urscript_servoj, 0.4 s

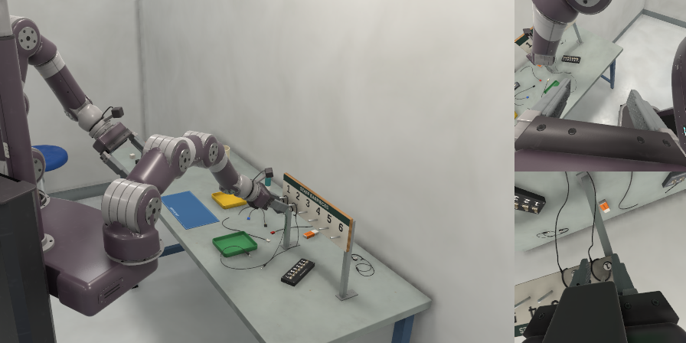R joints -9 68 24 47 -105 34 -39, 728 -209 190, 73 -43 -53, 57 81 13, 37. L joints 2 -5 15 139 76 50 21, 322 33 416, 20 -73 -65, -97 -4 -25, 94. Torso joints 846. Base. Camera -694 -931 1024, 79 45 -41, 51 -86 3
servoj([-0.1496, 1.1823, 0.4161, 0.8226, -1.8382, 0.5863, -0.6876]) # right
rq_move(155) # right
servoj([0.0339, -0.0896, 0.2670, 2.4289, 1.3310, 0.8651, 0.3749]) # left
rq_move(0) # left
set_torso([0.846])
set_base([0.000, 0.000, 0.0000])

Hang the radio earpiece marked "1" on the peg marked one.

servoj([-0.1504, 1.1857, 0.4145, 0.8208, -1.8367, 0.5867, -0.6888]) # right
rq_move(114) # right
set_base([0.000, 0.000, -0.0001])
